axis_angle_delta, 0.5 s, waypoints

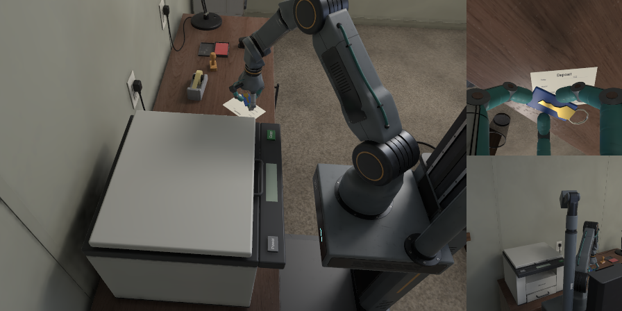R 403 -431 89, 6 -5 -100, 25 -97 7, 35, tips 0 -25 132, 23 12 132, -22 12 132. Camera 420 573 960, 2 -64 -76, -100 -6 2

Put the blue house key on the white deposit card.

position: -1.0 -2.6 -2.8; rotation: -0.22 0.97 0.10 0.9; gripper: 2.1; thumb: 0.0 0.2 0.0; index: -0.5 -0.2 -0.2; middle: 0.5 -0.1 -0.3
